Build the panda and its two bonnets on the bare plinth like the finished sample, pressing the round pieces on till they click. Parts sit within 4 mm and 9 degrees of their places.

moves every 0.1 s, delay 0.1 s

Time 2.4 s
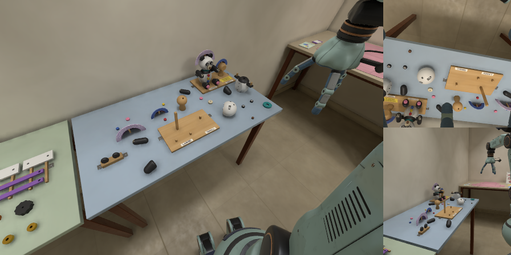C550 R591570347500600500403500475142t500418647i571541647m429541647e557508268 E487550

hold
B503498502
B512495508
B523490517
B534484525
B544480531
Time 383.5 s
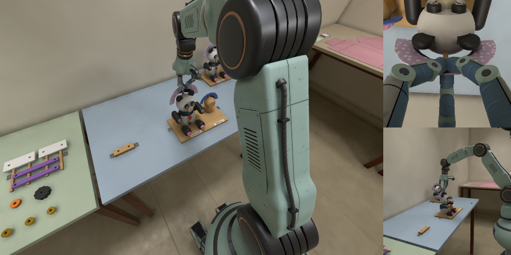C552 R491605393492599509401493487000t500493646i505503646m491505646e527521310 E469552

R500504500
R500508500
R500509500
R500508500t500514492i481489486m520489487
R500505500t500507495i488493491m514492491
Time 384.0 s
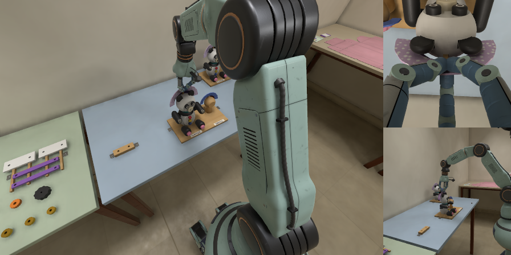C552 R491608393492599509401493487000t500493646i505503646m491505646e527522310 E469552

Rt500495499i502501497m501500497
Rt500487501i512507500m492505500
Rt500487501i513509501m491506501
Rt500489502i512508502m491506502
R500500500t500496500i505503501m496503501
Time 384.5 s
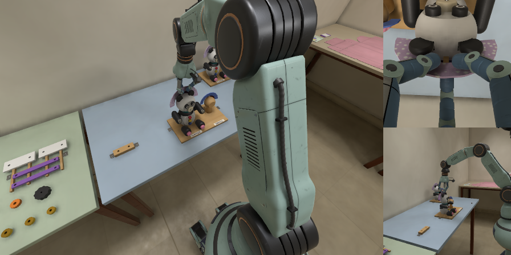C552 R491609393492599509401493487021t500481646i516509646m484509646e527522310 E469552

Rm499501500
Rt500501500i499500500
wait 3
R501490499
R502480498
R502476497
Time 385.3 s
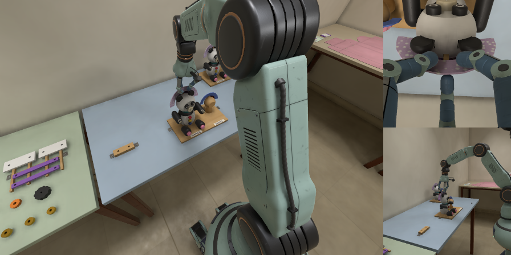C552 R491606393492599509401493487026t500479647i518511647m482511646e527522310 E469552

R501480498
R501489499
hold
R500499500
hold
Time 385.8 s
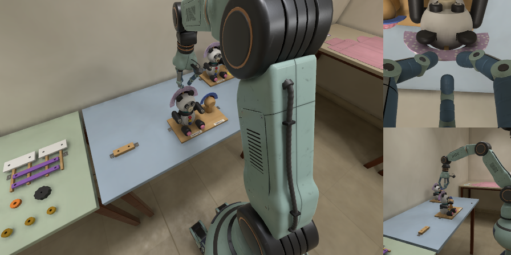C552 R492600392492599509401493487026t500479647i518511647m482511646e528520308 E469552

Ri501500500
Rt500491503i508504503m492504503
Rt500472506i525514506m475514506
Rt500451503i541524503m459524503
Rt500454497i543525497m457525497
Rt500468494i530518494m470517494
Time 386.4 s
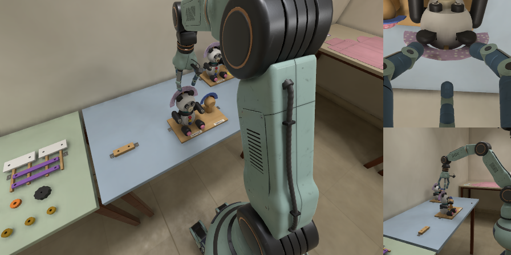C552 R492599392492599509401493487080t500450653i541523653m459524653e528520308 E469552

Rt500485495i515509495
hold
hold
Rt500499500
R503502501500501500500
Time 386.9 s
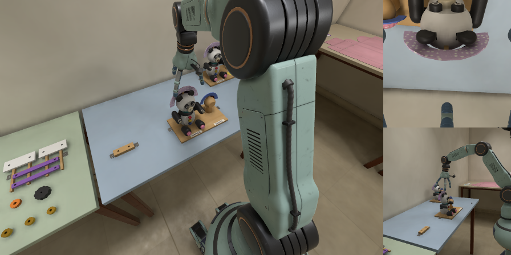C552 R492599392492599509401493487142t500418647i570541647m430540647e528520308 E469552

R514508503499505501500
R528515505499511501500t500507500i494497500m506497500
R539521507498516501500t500512500i490494500m510494500
R543523507498519501500t500511500i491494500m510495500
R545524508498521500500t500509499i491495499m509495499
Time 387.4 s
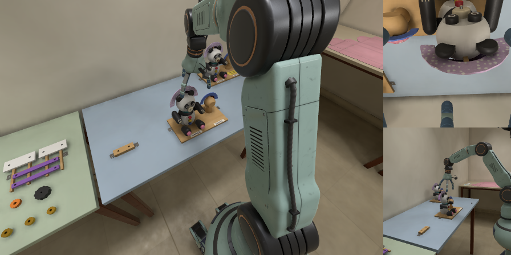C552 R502605395492599509400492503133t500425647i565538647m435537647e531520309 E469552

R546525508497522500500t500506500i491495500m509495500
R546525508497522500500t500505500i491495500m509494500
R546525508498523500500t500506500i490494500m510494500
R545525508498524500500t500507500i490494500m510494500
R545524508498525500500t500508500i490494500m510494500
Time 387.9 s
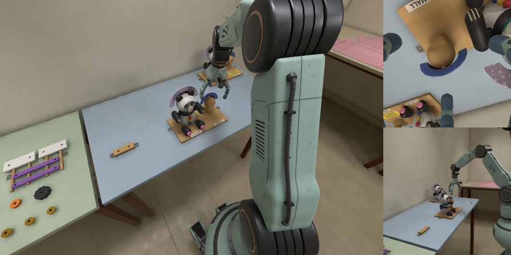C552 R527619400494600507410492543104t500437647i550529647m450529647e538523316 E469552

R545524508498525500500t500508500i490494499m510494498
R546525508498525500500t500508500i490494494m510494494
R546525508498525500500t500508500i490494490m510494490
R545524508498525500500t500509500i489494488m511494488
R546524509498525499500t500512494i490494491m510495491
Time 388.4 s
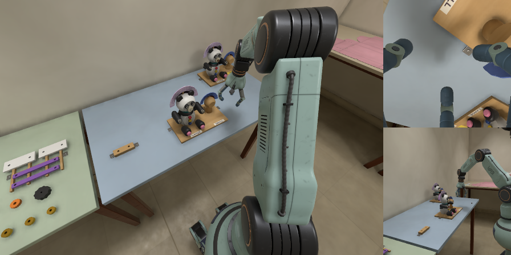C552 R552633405496600504440494580070t500449647i534519641m466519641e548531325 E469552

R546525509499524499500t500512491i490495496m509495496
R546525508499524499500t500512488i491495498m509495499
R545525508499524499500t500512491i495497499m505497500
R545525508499523499500t500509495i497498500m504498500
R545525508499521499500t500506498i498499500
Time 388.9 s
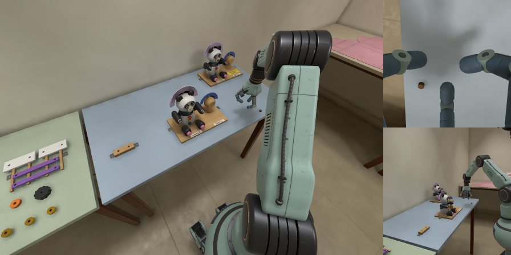C552 R577646410498600502483498599036t500469635i520512633m480512633e560542335 E469552

R544523507499519499500t500505500
R540521507499517499500t500504500
R532518506500514499500t500503500
R524514504500510499500t500504498i497498498m503498498
R513507502t500502500i500499500m500500499
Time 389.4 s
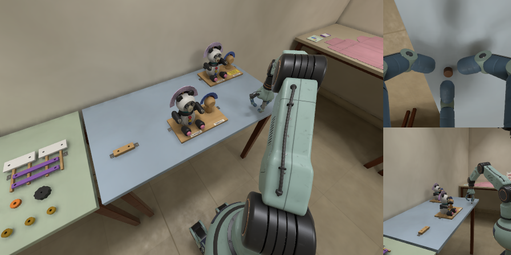C552 R600658415499600500518500598027t500477633i518511633m482511633e572558342 E469552

Ri501500500m499500500
hold
hold
R503504503
R507509506500501500500
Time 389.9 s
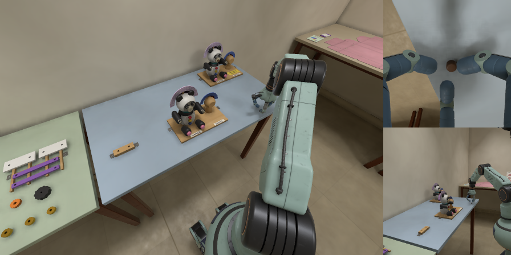C552 R603660415500600500522500598026t500479633i518510632m482510632e574560343 E469552

R507513506
R504515504
R502512502
R500508501t500505500i496498500m504498500
R500505501
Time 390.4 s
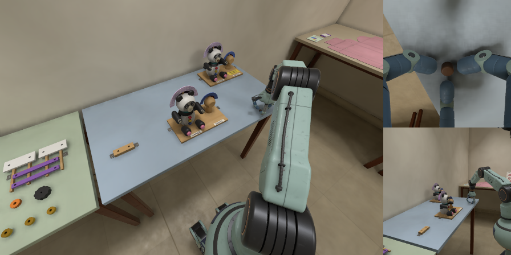C552 R606667418500600500523500597026t500479633i518510632m482510632e576567345 E469552

R500503500t500505500i496498500m504498500
Rt500504500i496498500m504498500
Rt500504500i496498500m504498500
Rt500504500i496498500m504498500
Rt500499500i499500500m501500500
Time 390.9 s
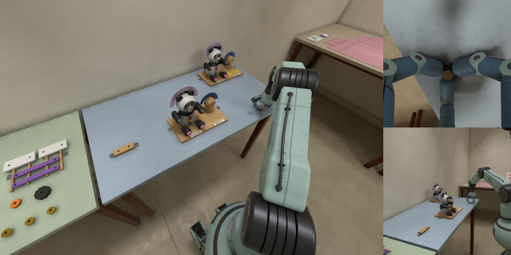C552 R606668418500600500523500597013t500486633i513508633m487507633e576568345 E469552

Rt500501498i497498497m503498497
Rt500503497i494497496m506497496
R500499500t500505496i493496495m507496495
R500496500t500504497
R500494500t500504498i494497496
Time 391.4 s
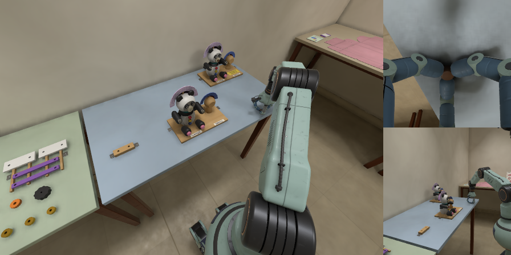C552 R606668418500600500523500597010t500487632i512507632m488507632e576568345 E469552

R500494500m506497496
R500496500
hold
hold
R500491500
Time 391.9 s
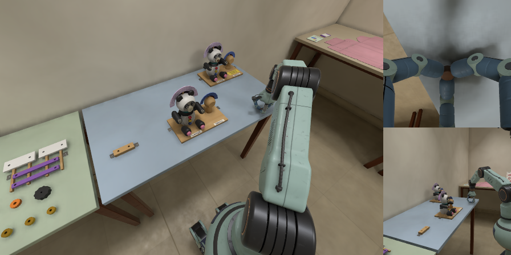C552 R606666418500600500523500597010t500487632i512506632m489506632e576567345 E469552

R500483500
R500482500
R500486500
R500491500
R500497500
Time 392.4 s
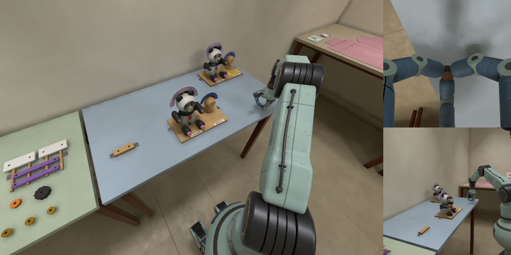C552 R605658418500600500522500597010t500487632i512506632m489506632e576563343 E469552

hold
hold
B499502500
B496507500
B492515500
B488522499
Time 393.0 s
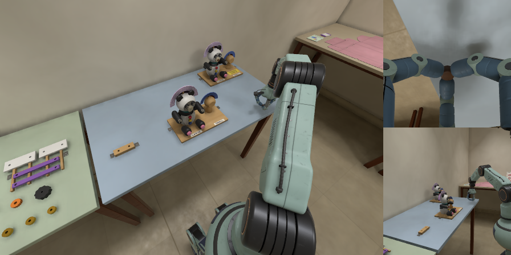C552 R605658418500600500523500597010t500487632i512506632m489506632e575563343 E469552

B485527499
B483531499
B483532500
B484530500
B486526499
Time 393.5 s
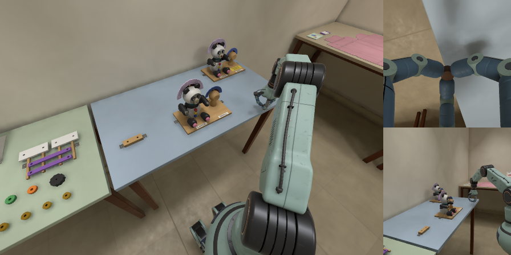C552 R605658418500600500523500597010t500487632i512506632m489506632e575563343 E469552

B489520499
B493513500
hold
hold
hold
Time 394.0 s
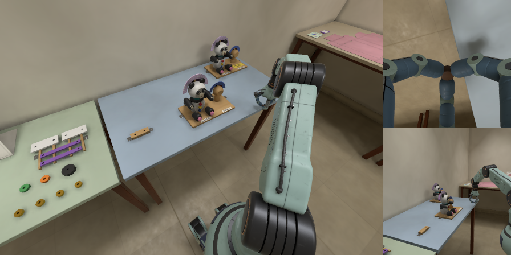C552 R606657418500600500523500597010t500487632i512506632m489506632e576562344 E469552

hold
hold
hold
hold
R486496497505505504500
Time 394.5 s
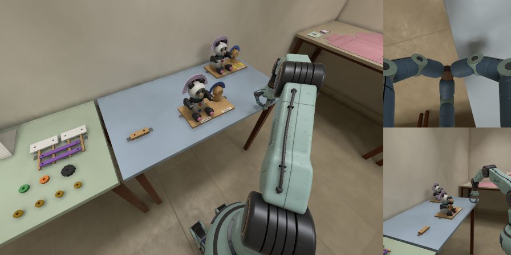C552 R606658418500600500523500597010t500487632i512506632m489506632e576563343 E469552

R470491493510510508500
R460486491514514512500
R454485490516516515500
R454485490516517517500
R456486490516518520500
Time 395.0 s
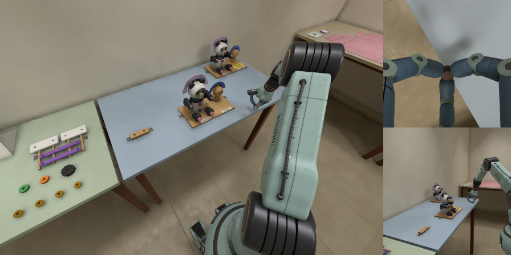C552 R589653415485597521542488590010t500487632i512506632m489506632e570545335 E469552

R458487490515517521500
R459487491514516522500
R459488492514515524500
R459488492513514525500
R459488492513513526500
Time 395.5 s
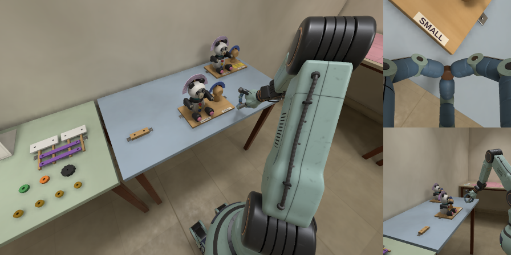C552 R565645409462576552573490568010t500487632i512506632m489506632e564532325 E469552

R459488492512511526500
R459488492511510527500
R458489492511509528500
R456488492511507529500
R455488492510505528500
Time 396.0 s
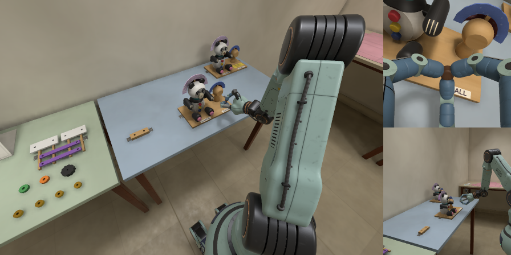C552 R542638404446540574584519550010t500487632i512506632m489506632e560533327 E469552

R455489494509503527500
R456491496509502525500
R463497502506501518500
R473503507504500510500
R485503506502499505500
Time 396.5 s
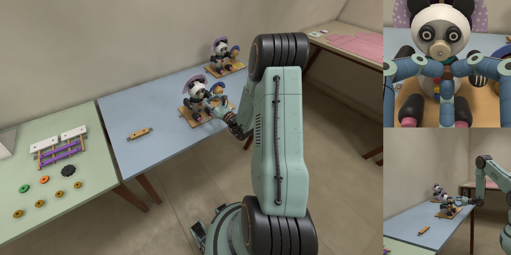C552 R519632402442504582573548549010t500487632i512506632m489506632e549544337 E469552

R495501502
hold
hold
R498500506501499501500
R495500512501498501500
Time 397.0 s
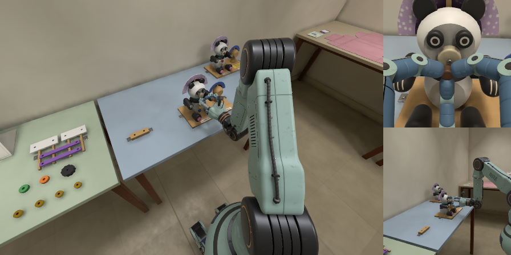C552 R515632403441500581570550551010t500487632i512506632m489506632e546547339 E469552

R495500510
R497500505
R498500503
R498500503
R498500503
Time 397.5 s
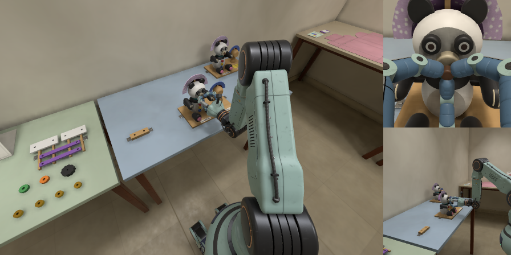C552 R513632407440499580569550552010t500487632i512506632m489506632e545548340 E469552

R498500502
hold
hold
R498500500500504500500t500504498i492496495m508495495
R497500499500507500500t500505497
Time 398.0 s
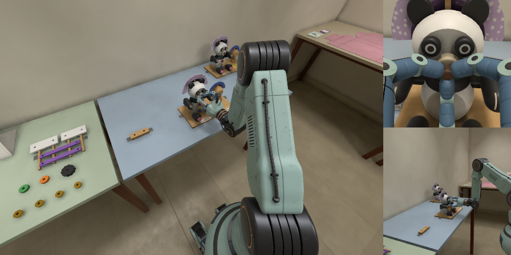C552 R513632408440499580569550552010t500487632i512506632m489506632e545549340 E469552

R498500499500505500500t500502499i497498498m503498498
Rt500499500i501501500m499501500
R500500500t500497500i503502500m497502500
Rt500495500i504502500m496503500
Ri503502500m497502500
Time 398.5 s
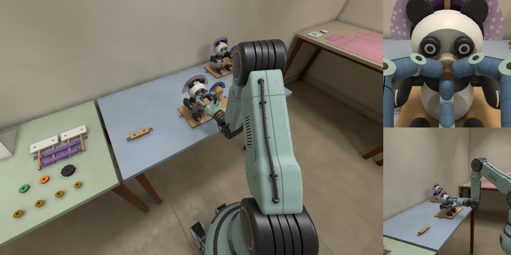C552 R512632407446499584572550547013t500486632i513507632m487507632e542548339 E469552

hold
Rt500499500
Ri501501501m499501501
Rt500499501
R501500499
R503500495
R505500491
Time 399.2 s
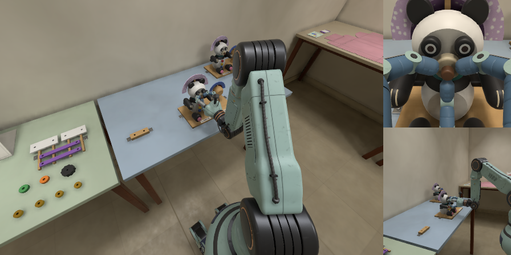C552 R512632407446499584572550547022t500481633i517510633m484509633e542548339 E469552

R504500493
hold
hold
Rt500505500i496497500m504497500
hold
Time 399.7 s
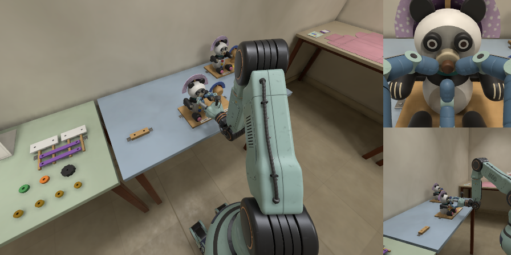C552 R514632405446499584572550547022t500481633i517510633m484510633e543548339 E469552

Rt500505500i495497500m505497500
Rt500504500i495498500m505498500
Rt500504500i495498500m505498500
Rt500505500i495497500m505497500
Rt500505500i495497500m505497500
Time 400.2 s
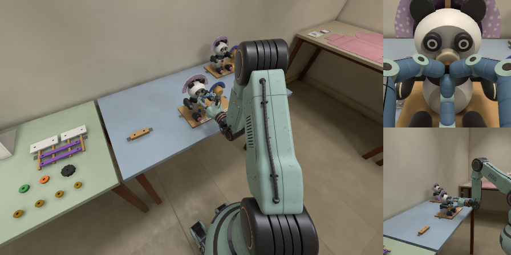C552 R514632405446499584572550548006t500489633i509506633m491506633e543548339 E469552

Rt500505500i495497500m505497500
Rt500501499i499499499m501499499
Rt500503498i496497497m504497497
Ri495497496m505497496
R500500501t500504498
Ri495498497
